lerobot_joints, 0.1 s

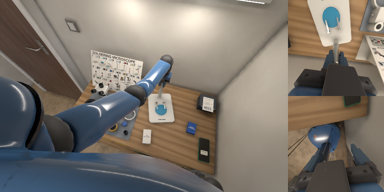R joints 8 -53 136 0 -80 -8, 136 -222 147, 5 0 -100, 0 -100 0, 94. L joints -15 45 41 0 -86 -168, 659 63 185, 0 0 -100, 5 100 0, 21. Torso joints 831. Base. Camera 95 20 942, 49 15 -86, 30 -95 0
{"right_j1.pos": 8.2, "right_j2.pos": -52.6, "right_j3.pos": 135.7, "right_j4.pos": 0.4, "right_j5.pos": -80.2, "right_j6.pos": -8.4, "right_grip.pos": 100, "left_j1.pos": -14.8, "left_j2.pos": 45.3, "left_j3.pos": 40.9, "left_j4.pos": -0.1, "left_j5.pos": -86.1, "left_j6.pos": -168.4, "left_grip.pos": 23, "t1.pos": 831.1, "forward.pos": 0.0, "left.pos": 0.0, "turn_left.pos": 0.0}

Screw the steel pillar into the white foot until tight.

{"right_j1.pos": 8.2, "right_j2.pos": -52.6, "right_j3.pos": 135.7, "right_j4.pos": 0.4, "right_j5.pos": -80.3, "right_j6.pos": -8.3, "right_grip.pos": 100, "left_j1.pos": -14.8, "left_j2.pos": 45.4, "left_j3.pos": 40.7, "left_j4.pos": -0.1, "left_j5.pos": -86.1, "left_j6.pos": -168.7, "left_grip.pos": 39, "t1.pos": 831.1, "forward.pos": 0.1, "left.pos": -0.1, "turn_left.pos": 0.0}
